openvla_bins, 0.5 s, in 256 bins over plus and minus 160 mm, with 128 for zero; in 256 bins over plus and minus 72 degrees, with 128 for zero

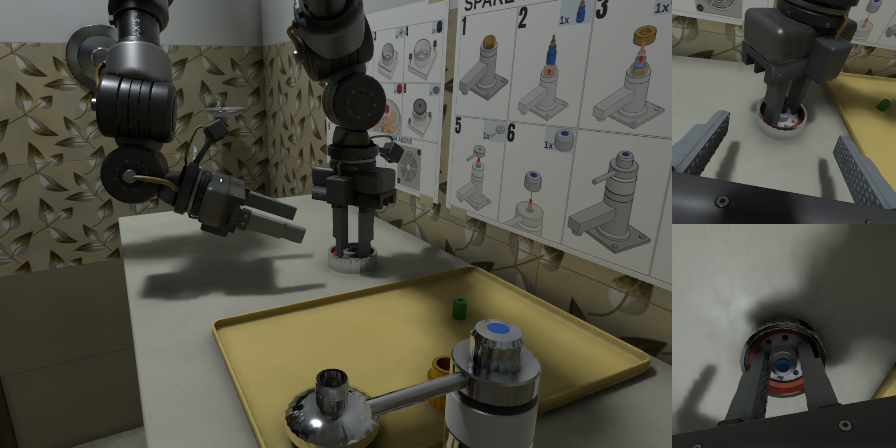R 25 37 685, 1 95 30, 84 15 -53, 27. L -63 -3 656, 91 30 28, 19 29 -94, 96. Camera 264, -1 -95 -30

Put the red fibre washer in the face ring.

128 128 128 128 128 128 56 128 128 128 128 128 128 223
